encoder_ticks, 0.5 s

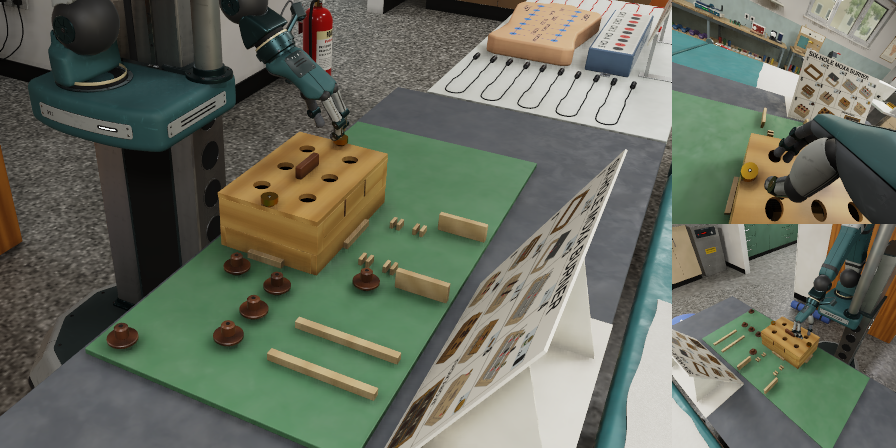R joints -88 6 132 0 29, 43 476 153, -29 14 -95, 42 91 1, 30, tips 15 25 124, 24 68 126, 6 71 125. Torso joints 529. Base. Camera 1053 968 664, -77 -36 -53, -44 90 3
1042,2121,3551,2051,2380,30,15,25,124,24,68,126,6,71,125,529,0,0,2048

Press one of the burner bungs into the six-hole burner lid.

1210,2113,3543,2081,2292,27,15,25,124,24,67,125,6,69,125,529,0,0,2048
